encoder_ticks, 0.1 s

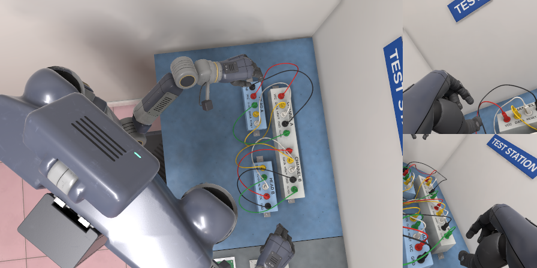R joints -2 -33 107 115 101 -102 -67, 134 -433 1032, 41 -4 -91, 91 7 41, 12, tips 15 28 124, 15 66 125, 7 44 74, -10 40 66, -21 39 60. L joints -75 22 51 110 13 -60 -19, 460 -107 1050, 31 -46 -83, -70 49 -53, 12, tips 15 -27 124, 15 -66 125, 6 -43 74, -10 -41 66, -21 -40 59. Torso joints 646. Base. Camera 148 -143 2012, 9 7 -99, 61 -79 0
2025,1674,3264,3358,3195,884,1291,12,15,28,124,15,66,125,7,44,74,-10,40,66,-21,39,60,1194,2294,2633,3304,2195,1361,1835,12,15,-27,124,15,-66,125,6,-43,74,-10,-41,66,-21,-40,59,646,0,0,2048

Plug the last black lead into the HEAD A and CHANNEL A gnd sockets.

done
